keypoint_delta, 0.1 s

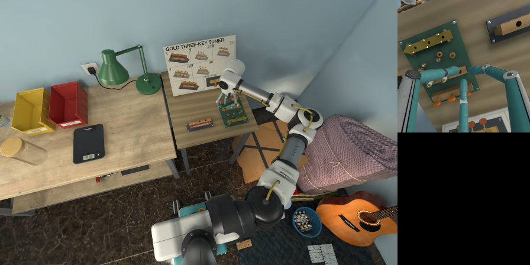R 149 970 609, -3 100 -1, -81 -2 58, 19, tips 0 -16 200, 14 8 199, -14 8 199. Base. Camera 1050, 0 91 41, 100 0 0

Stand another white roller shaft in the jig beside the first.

R538502522508500498500501504t500500500i499499500m500499500 B500500500
